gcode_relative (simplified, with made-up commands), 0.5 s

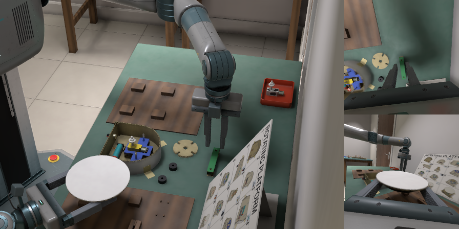R 657 -204 97, 31 95 0, 95 -31 0, 114. L 780 133 55, 0 0 -100, 91 41 0, 29. Base. Camera 1410 -852 1093, -48 61 -63, 79 61 -2

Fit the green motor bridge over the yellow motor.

T1 G91 G1 X0.0 Y0.0 Z0.0 A0.2 B0.0 C0.0 S111.6
T2 G91 G1 X-0.2 Y1.5 Z-11.2 A0.1 B0.1 C-0.5 S29.1
